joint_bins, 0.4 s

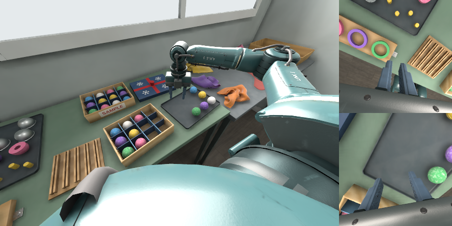R joints 88 57 -89 99 -91 90 -104, 469 -293 87, -1 0 -100, -56 -83 1, 52. L joints 127 78 -107 112 -76 105 -126, 370 379 224, 0 0 -100, 33 -94 0, 15. Torso joints 410. Base. Head -29 48. Camera 98 -39 456, 58 -33 -74, -49 -87 0

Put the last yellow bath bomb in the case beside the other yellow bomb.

128 161 127 99 128 125 65 120 128 128 128 128 128 128 128 34 128 128 128 128 128 128
